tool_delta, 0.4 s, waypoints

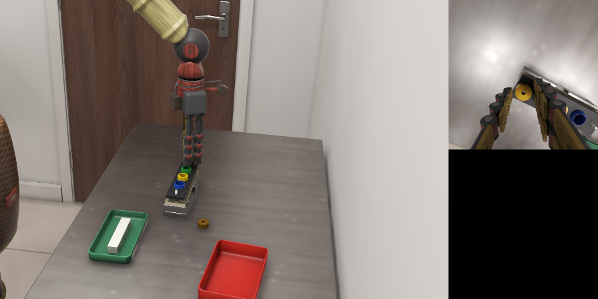R -54 656 1286, 0 100 0, 38 0 -92, 33. Camera 747, 2 45 90, 100 -5 0

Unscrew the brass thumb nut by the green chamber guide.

R501501500500500514487
